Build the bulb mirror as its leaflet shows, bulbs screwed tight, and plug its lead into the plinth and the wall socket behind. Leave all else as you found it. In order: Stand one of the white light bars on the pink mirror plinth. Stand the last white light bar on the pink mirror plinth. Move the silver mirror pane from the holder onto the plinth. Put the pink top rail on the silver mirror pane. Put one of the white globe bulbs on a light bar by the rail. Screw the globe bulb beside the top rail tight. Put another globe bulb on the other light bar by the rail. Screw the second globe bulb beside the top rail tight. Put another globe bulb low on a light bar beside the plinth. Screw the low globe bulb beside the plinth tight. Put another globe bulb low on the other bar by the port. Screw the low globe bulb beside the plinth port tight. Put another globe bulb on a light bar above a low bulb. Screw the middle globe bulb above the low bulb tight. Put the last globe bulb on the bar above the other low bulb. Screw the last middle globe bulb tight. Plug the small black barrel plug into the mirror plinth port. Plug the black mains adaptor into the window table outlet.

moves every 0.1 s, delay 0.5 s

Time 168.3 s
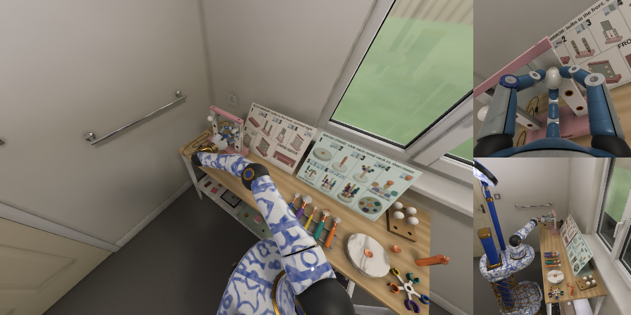C550 R495642418563501577535589470027t500480647i522509646m483513646e514612323 E522550

Ri501501499m498500499
Rt500497499i502502499m497500499
Rt500492500i506506500m492502500
R500500499i504506500m493501500
R496500494497500496500t500495500i502504500
R490500487492500491500i499501500
R488500475490500488500
R491499465489500486500
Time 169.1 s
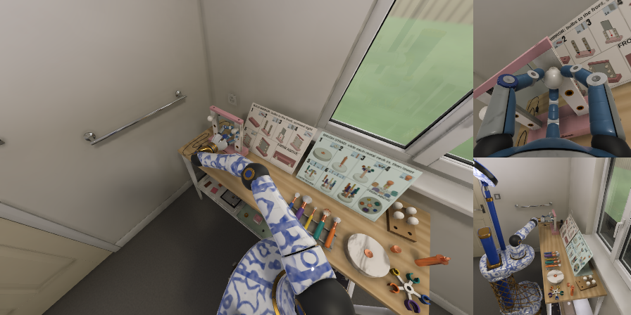C550 R495642418563501577535589470033t500477647i525510647m481515647e514611323 E522550

R499499460492500490500i499500500e507478501
R508499459e507471499
R512499463e503470496
R512499468e499474494
R510500475499502500500e496478493
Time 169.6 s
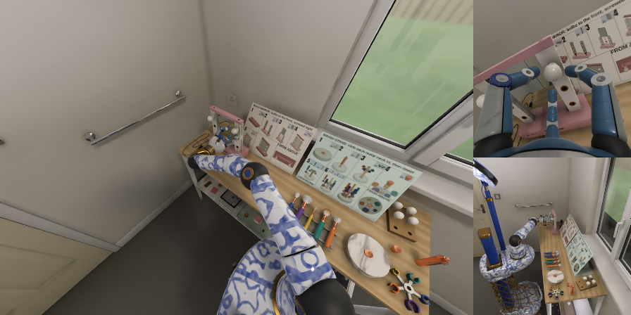C550 R491642412563501578545581462046t500469647i528515646m474516647e514609323 E522550

R507500481e494483493
R504500488e495492496
R502500496e498497498
Re498499499
hold
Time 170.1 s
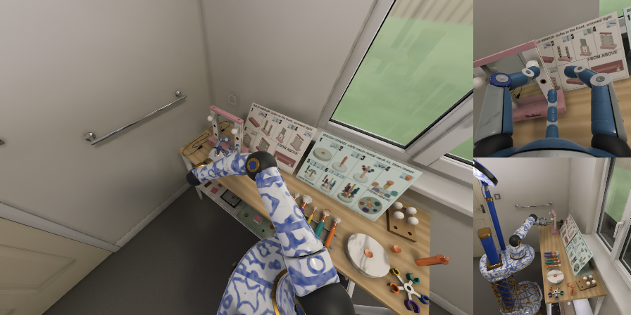C550 R494642391562501578553574458046t500469647i527515646m474516647e517594322 E522550

hold
B499496500
B497489500
B494481500
B491472500
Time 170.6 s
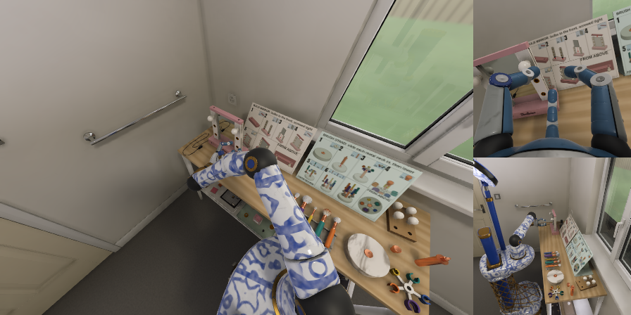C550 R496642386563501578552573456046t500469647i527515646m474516647e515589320 E522550

B488465500
B486458500
B486454500
B485450500
B484449499
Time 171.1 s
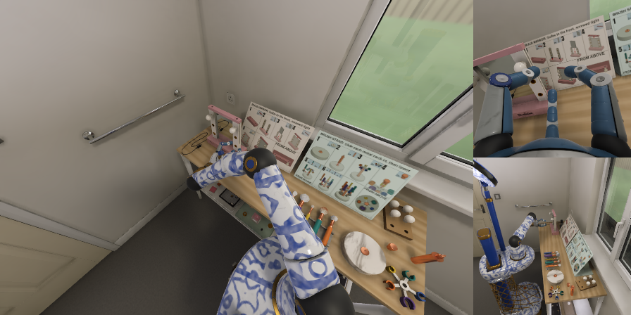C550 R496642386563502577552573456046t500469647i527515646m474516647e515589319 E522550

B483449500
B484450500
B485454500
B486458500
B489465500
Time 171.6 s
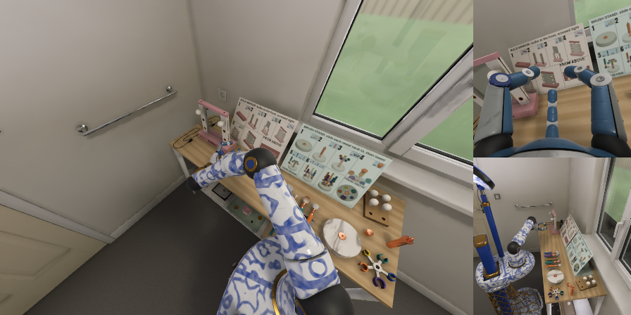C550 R496642386563502577552573456046t500469647i527515646m474516647e518589318 E522550

B491472500
B494479500
B497489500
hold
hold
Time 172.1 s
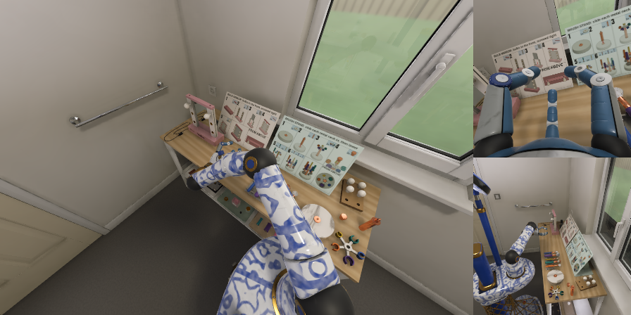C550 R496642386563502577552573456046t500469647i527515646m474516647e515589320 E522550

hold
hold
R511501497495496497500e508486498
R523504494489492494500
R538505491484489491500
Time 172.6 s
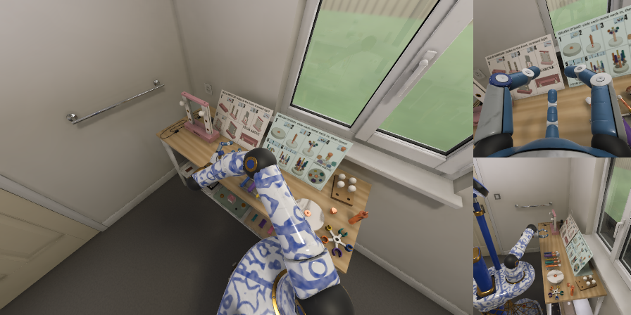C550 R496642386563502577552573456046t500469647i527515646m474516647e515589320 E522550

R547506488481487490500
R555507484479485490500
R559507482478483491500
R562507481479483492500
R562508481480484493500
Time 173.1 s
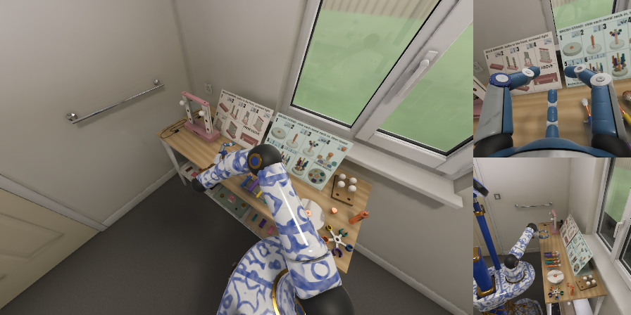C550 R501643385559505581558567454046t500469647i527515646m474516647e520583319 E522550

R560508482481484495500
R562508481481484497500
R561508482482485498500
R561508483482484499500
R562508484483484500500
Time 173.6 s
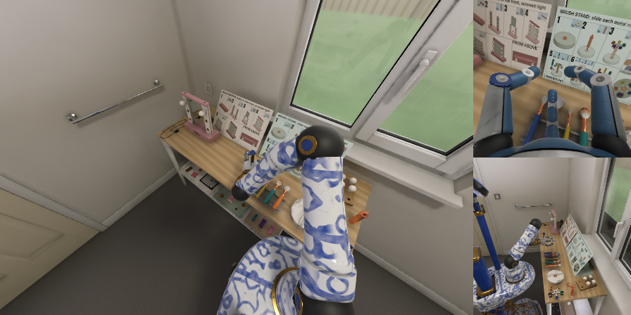C550 R530648376535529589582536456046t500469647i527515646m473516647e547559309 E522550

R562508484484484500500
R562510486484484500500
R563511488485484500500
R564511490486485499500
R567509491487485498500e574558451
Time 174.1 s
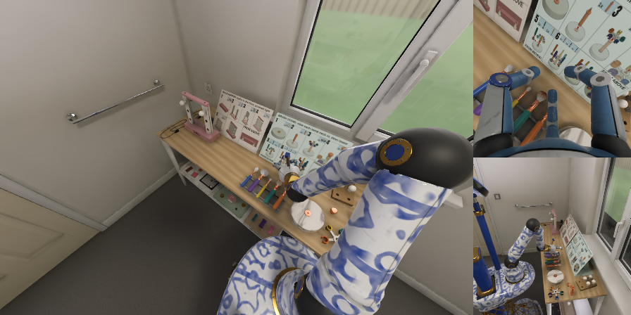C550 R559653366514554583594519472046t500469647i527515646m473516647e569543285 E522550

R566510492489485495500e552554468
R562513493490485491500e532542488
R560515496489486488500e518529506
R559516499487487486500e510523521
R556516502483487487500
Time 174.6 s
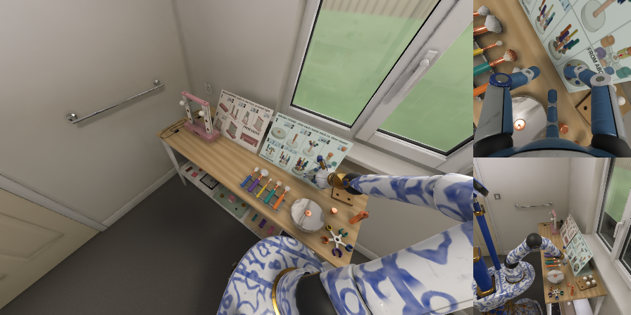C550 R595661356491579561599512499046t500469647i527515646m473516647e602553261 E522550

R551516505480487489500
R542514507481488491500
R534512508482489493500
R527509507485491495500
R519507507488493497500
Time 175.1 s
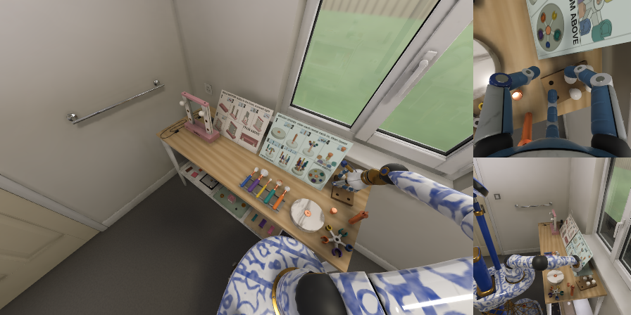C550 R630668352491592539597498526046t500469647i527515646m473516647e619576256 E522550

R509504505493496498500
R502501504
hold
hold
R499500502500500499500
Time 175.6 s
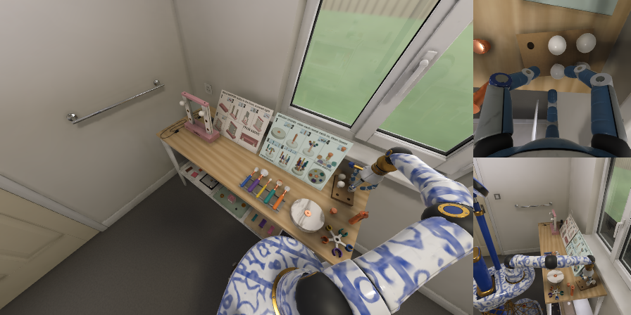C550 R653675352498600506588499548046t500469647i527515646m473516647e618591279 E522550

hold
R499503502500500499500
R499509504500499498500
R500515505500499498500
R500517503
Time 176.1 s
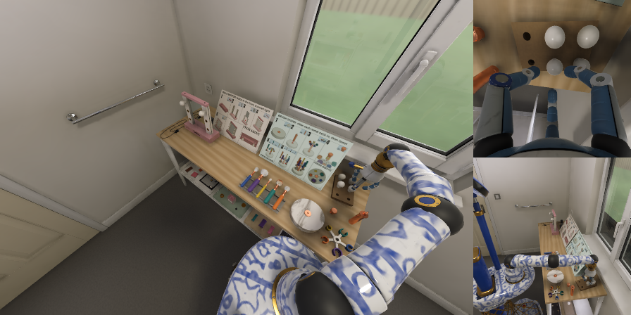C550 R656676353499600500586501551046t500469647i527515646m473516647e616595285 E522550

R500516500
R500513500
R500507500
R500503500
hold
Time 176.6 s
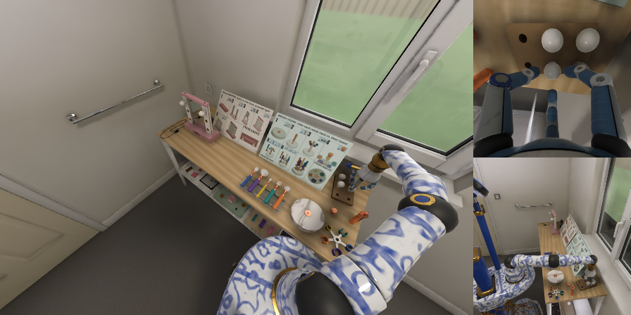C550 R656680355502600500586499552046t500469647i527515646m473516647e616597287 E522550

hold
hold
R499500499t500505500i496498500m504497500
hold
R500500499t500505500i496498500m504497500
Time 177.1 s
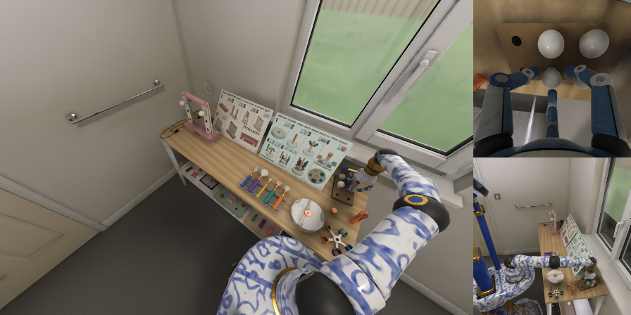C550 R656686355502600500586498552046t500469647i527515646m473516647e616600288 E522550

Rt500505500i496498500m504497500
Rt500505500i496498500m504497500
Rt500505500i496498500m504497500
Rt500501499i499499499m502499499
Rt500504498i494496497m507496497
Rt500509496i489493494m512493494
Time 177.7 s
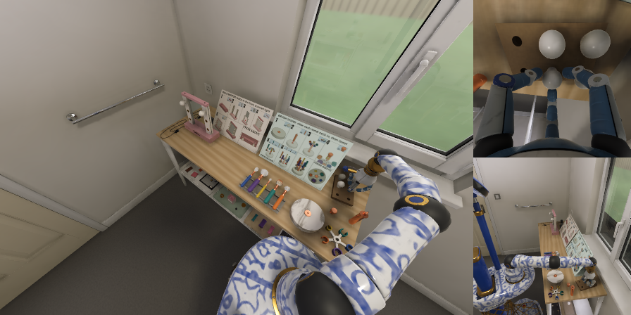C550 R656686355502600500586498552037t500474646i523513646m477513647e616599288 E522550

R500499500t500511496i486492494m514492493
R500491500e501497496
R500482500t500510496e500491494
R499471498501500499500e501482492
R496463496502500498500
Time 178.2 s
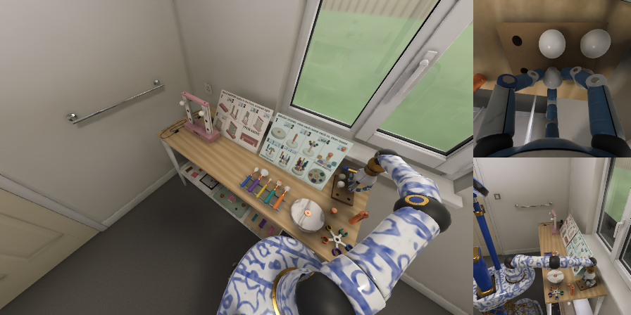C550 R656686355502600500586498552032t500477647i521512647m479512647e616599288 E522550

R489462490504500496500
R483465483506500494500
R479467478508500493500
R477467476509500493500e487450458
R477468477508500493500e482455461
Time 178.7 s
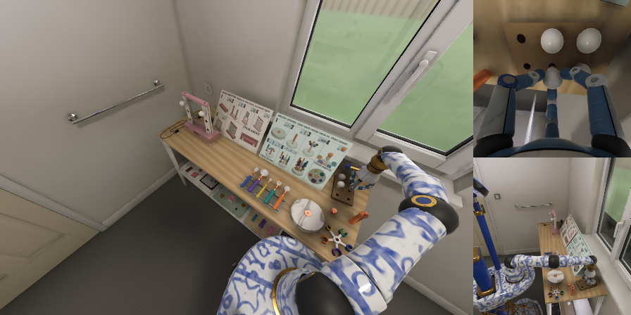C550 R655679354503600501586497552029t500479646i520511646m480511646e616595285 E522550

R478470478508500493500
R481475481507499494500
R485481485505500496500
R492490492502500498500
hold
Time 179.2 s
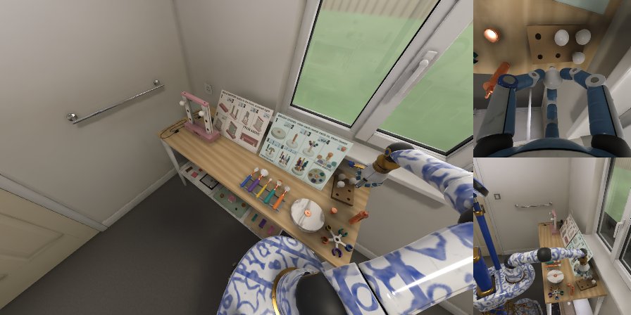C550 R647660346515598513584480550029t500479646i520511646m481511646e613568266 E522550

hold
hold
hold
B500503500
Ri486494494 B499508500
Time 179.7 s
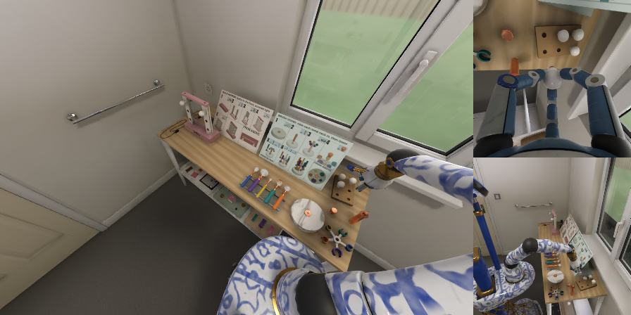C550 R638648337526594523581466548029t500479646i520511646m481511646e601551254 E522550

B499514500
R499499500 B499520500
B499526499
B498531499
B498536499
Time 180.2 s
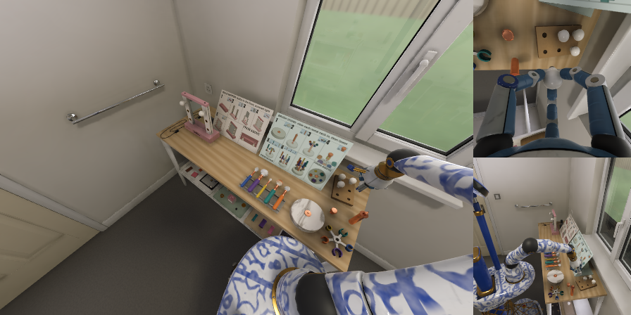C550 R638648337526594523581466548029t500479646i520511646m481511646e601551254 E522550

B498540499
B498545499
B497548500
B497551499
B497553499
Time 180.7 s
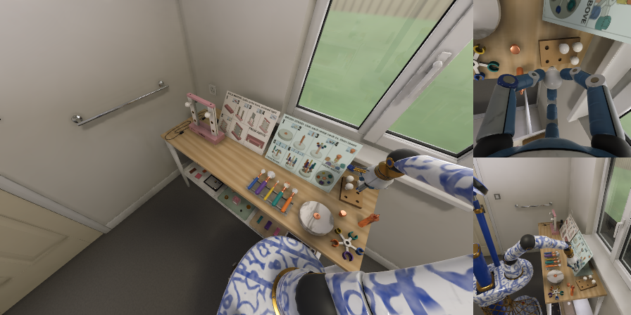C550 R638648337526594523581466548029t500479646i520512646m480511646e601551254 E522550

B497553499
B497554499
B497555499
B497554499
B497553499
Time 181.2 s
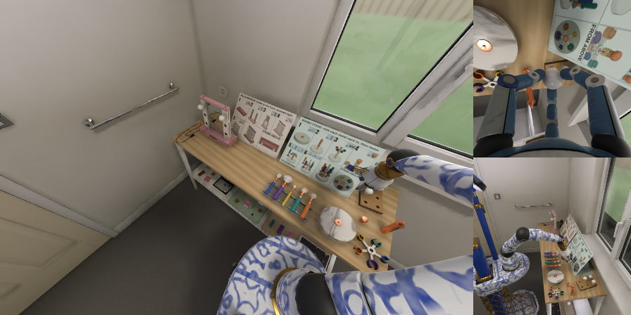C550 R638648337526594523581466548029t500479646i520512646m480511646e601551254 E522550

B497551499
B498547499
B498545499
B497541499
Ri487493494m513494495 B498537499
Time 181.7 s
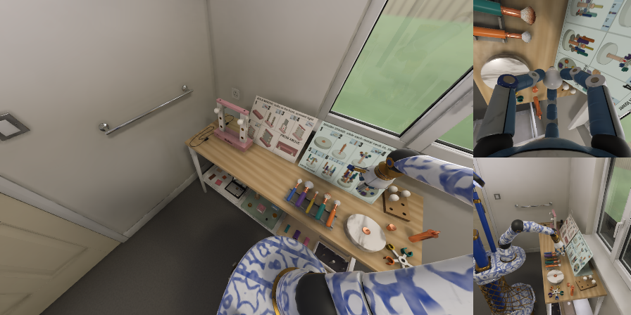C550 R638648337526594523581466548029t500479646i520512646m480511646e601551254 E522550

B498532500
B498527500
B499521499
B500515500
B500510500
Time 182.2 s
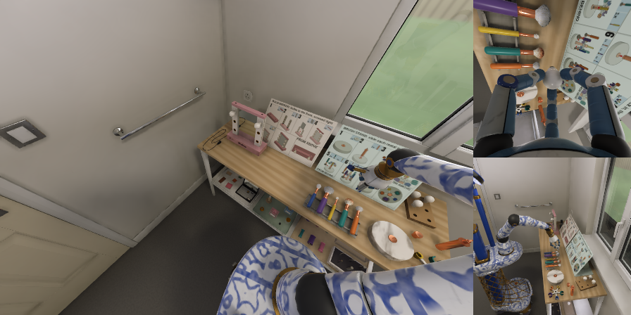C550 R638648337526594523581466548029t500479646i520512646m480511646e601551253 E522550

hold
hold
hold
hold
hold
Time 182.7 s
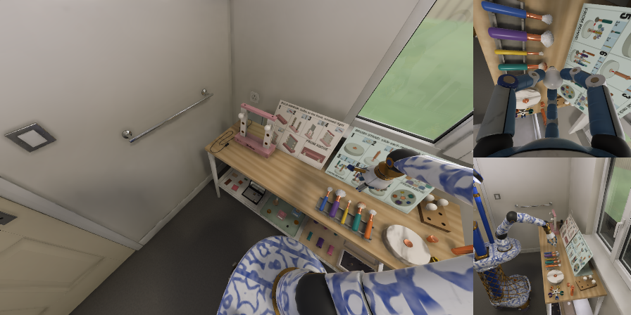C550 R638648337526594523581466548029t500479646i520512646m480511646e601551254 E522550

hold
R490499500505496503500
R478498501511491507500
R467497504516487509500
R459498509520484509500e514514463
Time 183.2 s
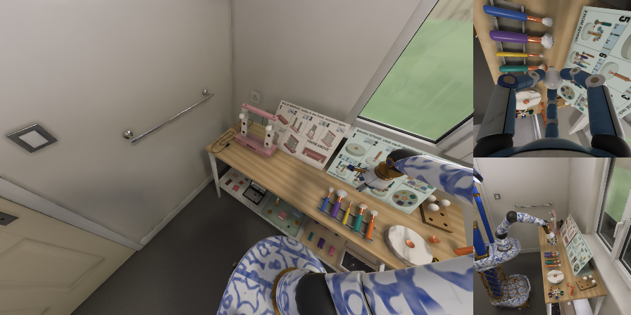C550 R638648337526594523581466548029t500479646i520512646m480511646e601551254 E522550

R452500517522482505500e512513473
R449502523522483500500e501501496
R453506525517487496500e478479527
R461508522511492494500e453464555
R466506522510494493500e445468562
